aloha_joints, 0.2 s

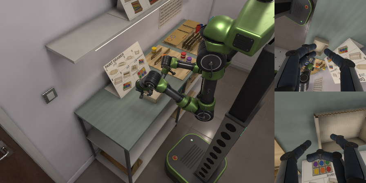R joints -30 11 82 -33 -94 -70, 519 -24 937, 14 17 -97, -22 97 14, 23, tips 0 -33 147, 12 36 152, -12 -21 107. L joints 29 -14 138 16 -85 -166, 395 302 1123, 15 -35 -92, 86 50 -5, 20, tips 0 19 145, 12 -18 147, -12 -18 147. Torso joints 806. Base. Camera -199 918 2062, 50 -46 -74, -69 -72 -2
[0.512, -0.245, 2.404, 0.288, -1.475, -2.904, 0.16, 0.000, 0.019, 0.145, 0.012, -0.018, 0.147, -0.012, -0.018, 0.147, -0.527, 0.189, 1.429, -0.583, -1.640, -1.223, 0.19, 0.000, -0.033, 0.147, 0.012, 0.036, 0.152, -0.012, -0.021, 0.107, 0.806, 0.000, 0.000, 0.000]

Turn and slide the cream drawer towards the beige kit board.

[0.512, -0.245, 2.402, 0.287, -1.474, -2.904, 0.16, 0.000, 0.019, 0.146, 0.012, -0.019, 0.147, -0.012, -0.018, 0.146, -0.527, 0.185, 1.436, -0.583, -1.642, -1.225, 0.18, 0.000, -0.033, 0.147, 0.012, 0.035, 0.151, -0.012, -0.021, 0.107, 0.806, 0.000, 0.000, 0.000]
